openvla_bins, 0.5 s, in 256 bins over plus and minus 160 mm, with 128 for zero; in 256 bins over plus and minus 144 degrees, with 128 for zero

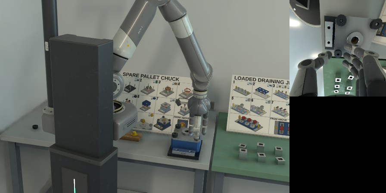R 233 160 1686, -2 93 37, 20 -36 91, 35, tips 0 -30 176, 30 28 178, 0 28 178, -30 27 178. Base. Camera 1575, 3 -94 -34

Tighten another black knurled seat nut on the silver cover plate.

129 133 130 129 82 112 59 128 128 128 128 128 128 128 128 128 128 128 128 128 128 128
